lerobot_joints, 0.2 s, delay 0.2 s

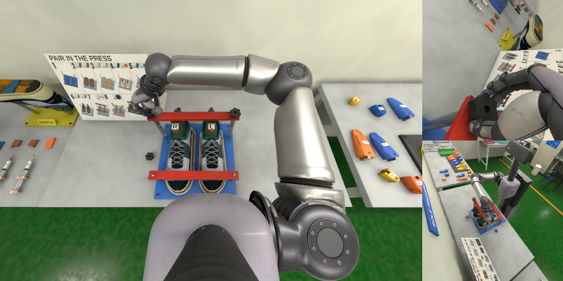R joints 99 8 87 93 -83 -51 3, 405 217 1026, 0 -1 -100, 14 99 0, 29, tips 13 19 104, 21 59 105, 6 61 105, -9 35 47. Torso joints 792. Base. Head 0 66. Camera 111 -1 1441, 41 0 -91, 0 -100 0
{"j1.pos": 99.4, "j2.pos": 7.5, "j3.pos": 87.0, "j4.pos": 92.6, "j5.pos": -83.1, "j6.pos": -51.2, "j7.pos": 3.4, "grip.pos": 36, "thumb_x.pos": 13.2, "thumb_y.pos": 18.8, "thumb_z.pos": 104.4, "index_x.pos": 21.0, "index_y.pos": 59.0, "index_z.pos": 105.4, "middle_x.pos": 6.3, "middle_y.pos": 61.2, "middle_z.pos": 104.9, "ring_x.pos": -8.6, "ring_y.pos": 35.4, "ring_z.pos": 47.5, "t1.pos": 791.9, "forward.pos": 0.0, "left.pos": 0.0, "turn_left.pos": 0.0, "pan.pos": 0.0, "tilt.pos": 65.9}

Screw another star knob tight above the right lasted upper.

{"j1.pos": 111.8, "j2.pos": -0.3, "j3.pos": 78.9, "j4.pos": 100.6, "j5.pos": -107.5, "j6.pos": -64.0, "j7.pos": 78.7, "grip.pos": 17, "thumb_x.pos": 17.7, "thumb_y.pos": 54.0, "thumb_z.pos": 89.3, "index_x.pos": 17.7, "index_y.pos": 37.8, "index_z.pos": 98.2, "middle_x.pos": 4.9, "middle_y.pos": 43.7, "middle_z.pos": 98.6, "ring_x.pos": -8.6, "ring_y.pos": 35.5, "ring_z.pos": 47.4, "t1.pos": 793.1, "forward.pos": 0.2, "left.pos": -0.1, "turn_left.pos": 0.0, "pan.pos": 0.1, "tilt.pos": 65.9}
